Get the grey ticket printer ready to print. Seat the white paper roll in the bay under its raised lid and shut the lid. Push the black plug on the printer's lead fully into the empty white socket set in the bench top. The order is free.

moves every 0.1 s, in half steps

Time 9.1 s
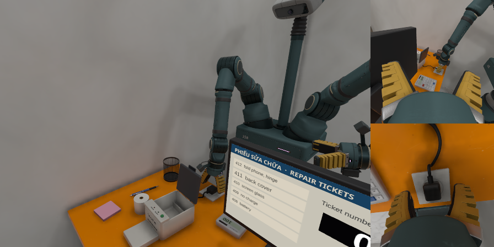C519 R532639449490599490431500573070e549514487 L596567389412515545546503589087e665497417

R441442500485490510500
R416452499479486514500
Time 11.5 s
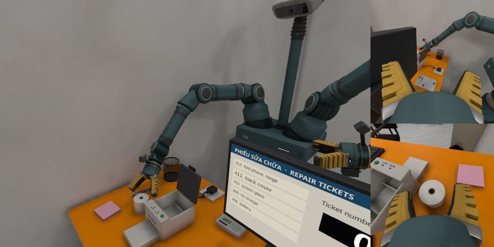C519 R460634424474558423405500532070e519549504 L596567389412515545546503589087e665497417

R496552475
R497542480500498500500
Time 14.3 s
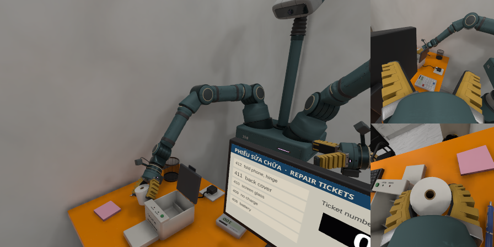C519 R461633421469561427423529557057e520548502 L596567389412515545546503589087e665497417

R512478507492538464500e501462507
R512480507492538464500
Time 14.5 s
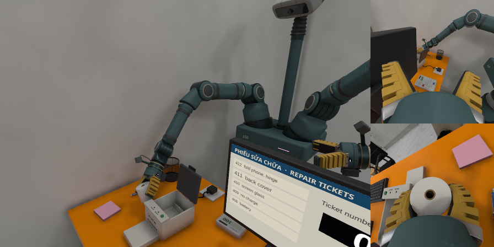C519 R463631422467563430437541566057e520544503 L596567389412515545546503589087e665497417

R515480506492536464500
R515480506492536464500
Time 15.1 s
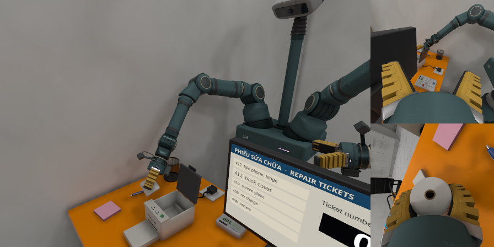C519 R466626424467570437490564577057e518537508 L596567389412515545546503589087e665497417

R503502506492538461500
R500508509492538464500
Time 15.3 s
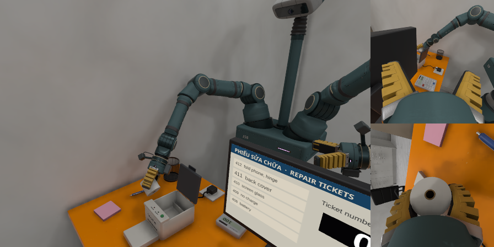C519 R467626425468573440511566574057e517538511 L596567389412515545546503589087e665497417

R498514508492538464500
R496514507491538463500
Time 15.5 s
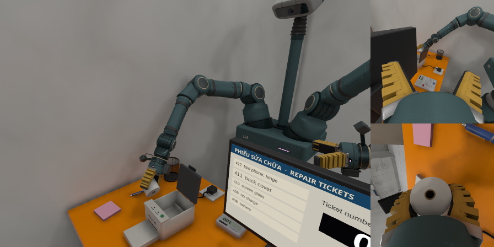C519 R466628426470576442530565569057e516540512 L596567389412515545546503589087e665497417

R496516507492536464500
R495518509493538462500
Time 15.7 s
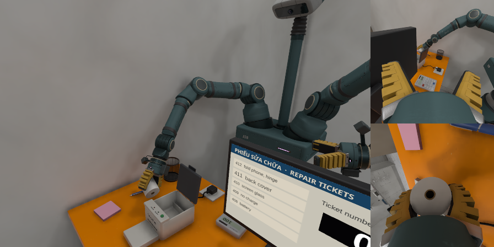C519 R466630427472578444549562562057e515543513 L596567389412515545546503589087e665497417

R496516507492538464500
R496516507492536464500
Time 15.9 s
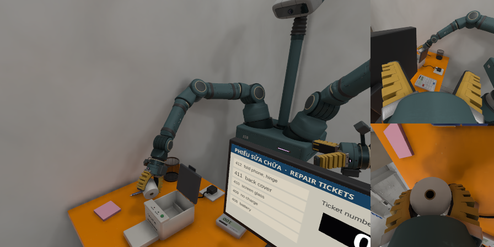C519 R465632427475580445566555551057e514545514 L596567389412515545546503589087e665497417

R496514507492536464500
R495516509492538464500
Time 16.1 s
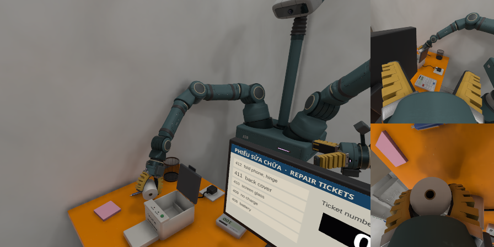C519 R465633428479581446579547539057e513548515 L596567389412515545546503589087e665497417

R496516507491538463500e492530514
R496516507491538463500e490536515
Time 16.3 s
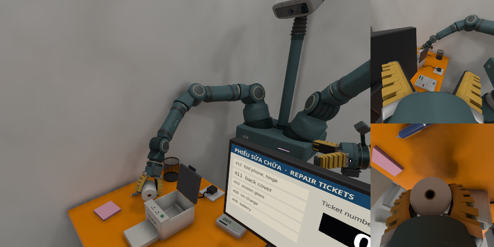C519 R465634428482582445589538527057e513551516 L596568388412515545546503589087e665497417

R495518509492536464500e491538516
R498496499498500499500 L495496504
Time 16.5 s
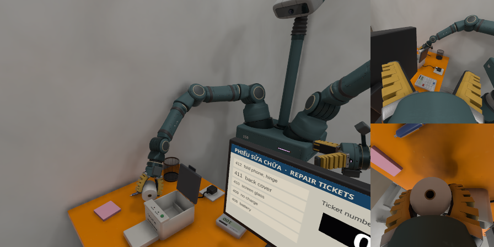C519 R465635428482582445588538528057e512552516 L596567388412515545546503589087e665497417

hold
hold
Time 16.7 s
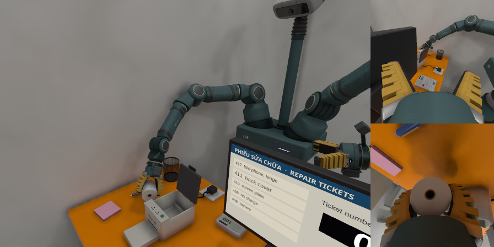C519 R465634428482582445589537527057e512552516 L596568389412515545546503589087e665497417

hold
hold
R487504491498504495500
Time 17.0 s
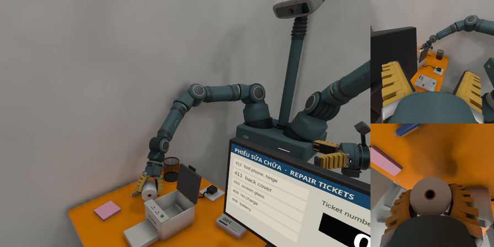C519 R465634428483582445589537527057e512552516 L596568389412515545546503589087e665497417

R479506480498508487500
R480510478497512480500e511560481
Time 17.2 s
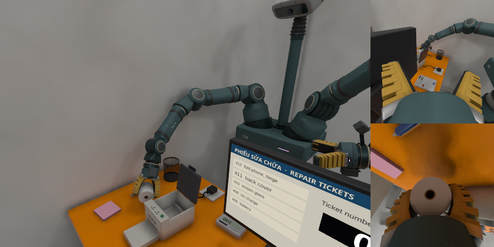C519 R462635425486582445592531523057e513557514 L596567389412515545546503589087e665497417

R484512484496518477500e511562481 L501500498
R487516502497520473500e509552491
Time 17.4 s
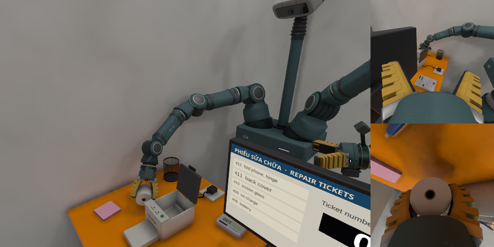C519 R460637424489583445596523516057e515563512 L596567389412515545546503589087e665497417

R493518512497520473500e504540500
R497518514496518475500
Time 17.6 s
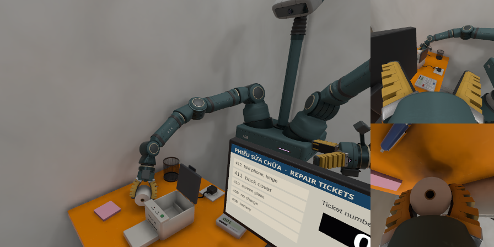C519 R460639426494583444599513508057e515568512 L596567389412515545546503589087e665497417

R499516511495516477500
R498524508497512480500
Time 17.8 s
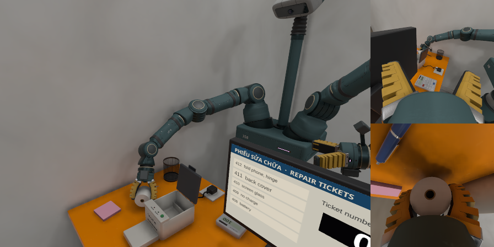C519 R460641427498582443600504502057e516571512 L596567389412515545546503589087e665497417

R498528504500508488500
R502520501
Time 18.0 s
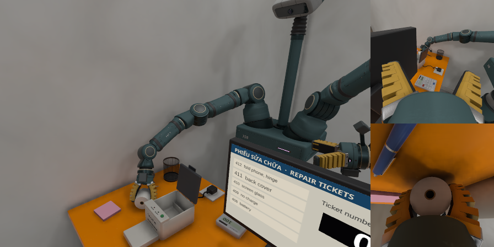C519 R460644427499582443600501500057e518575510 L596567389412515545546503589087e665497417

hold
R499500502500500500500
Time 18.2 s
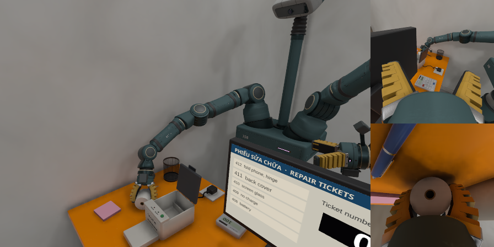C519 R460645427499582443600501500057e518576510 L596567389412515545546503589087e665497417

hold
R501500498
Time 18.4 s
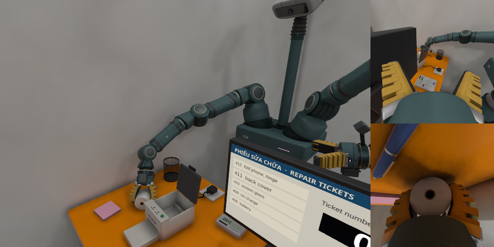C519 R459645427499582443600500500057e518576509 L596567389412515545546503589087e665497417

hold
hold
R500500500500500500510
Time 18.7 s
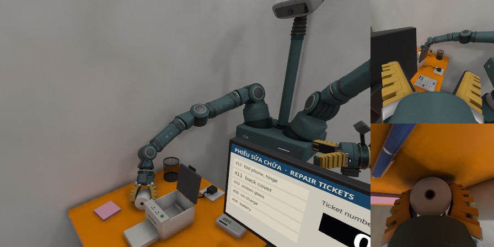C519 R460645427499582443600501500057e518576509 L596567389412515545546503589087e665497417

R500500500500500500509
hold
hold
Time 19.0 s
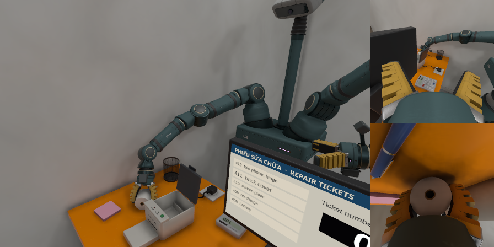C519 R460645427499582443600501500057e518576509 L596567389412515545546503589087e665497417

hold
hold
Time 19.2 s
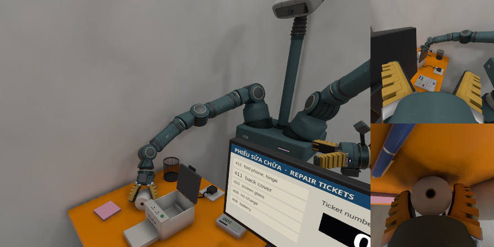C519 R460645427499582443600501500070e518576509 L596567389412515545546503589087e665497417

hold
hold
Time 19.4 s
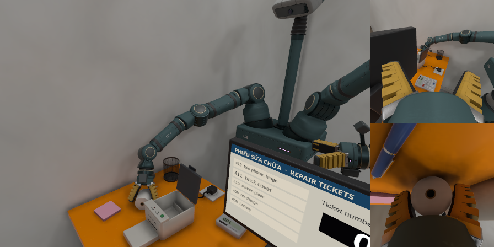C519 R460645427499582443600501500070e518576509 L596567389412515545546503589087e665497417

R500488500502496501500
R500466500508490507500
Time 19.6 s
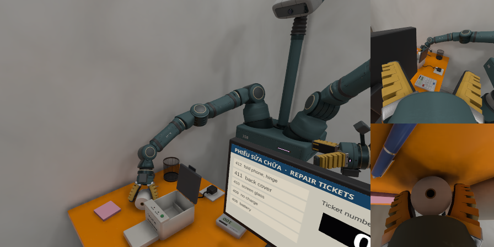C519 R460644427500582443600501501070e518576509 L596567389412515545546503589087e665497417

R500446500513480514500
R500438500517472519500
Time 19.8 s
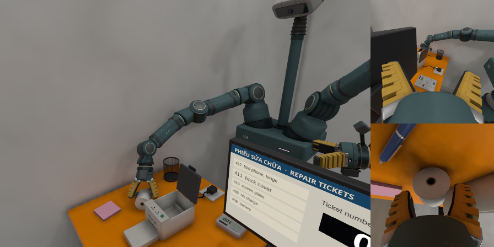C519 R460638427499585447600506508070e517570510 L596567389412515545546503589087e665497417

R500450500522466521500
R500472500525464525500
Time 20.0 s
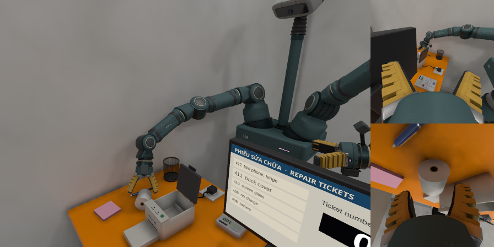C519 R460632427499589454597512521070e517566508 L596567389412515545546503589087e665497417

R500492500525464525500
R497496501525464525500
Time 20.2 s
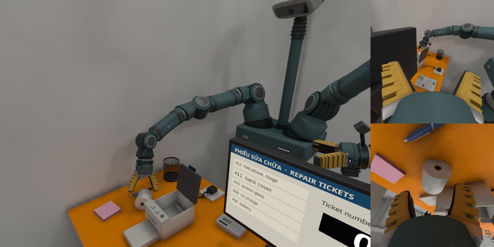C519 R459631427496593462592519536070e519565504 L596567389412515545546503589087e665497417

R500496500525462525500
R501498498525464525500
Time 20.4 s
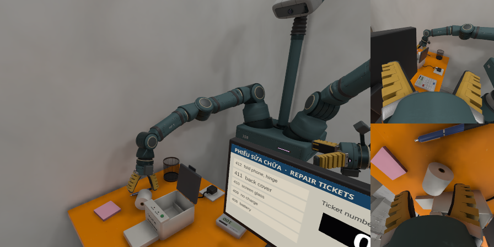C519 R459631427492595470583523551070e522565500 L596567389412515545546503589087e665497417

R498498499525464525500
R498496499525462525500
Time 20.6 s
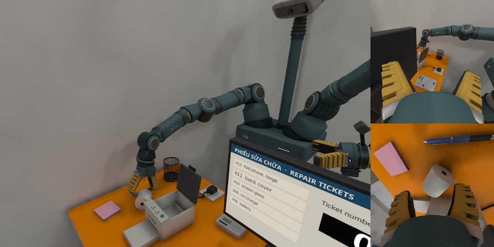C519 R459630427486597478573525564070e525566496 L596567389412515545546503589087e665497417

R498496499525462525500
R500496500525464525500
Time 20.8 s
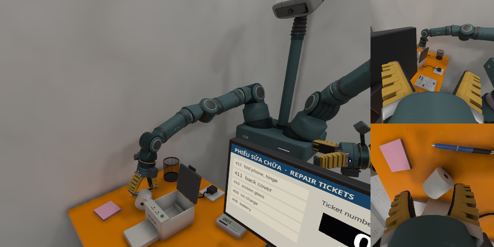C519 R459630427480597485561525576070e526566494 L596567389412515545546503589087e665497417

R500498500525464525500
R498496499523464524500
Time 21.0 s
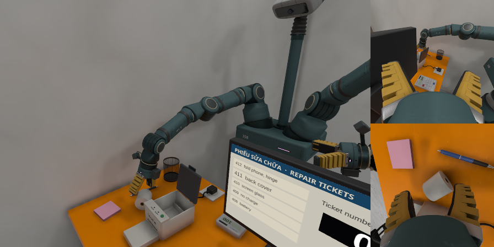C519 R459630427474596490550523583070e526563494 L596567389412515545546503589087e665497417

R498496499523464524500
R500496500525464525500
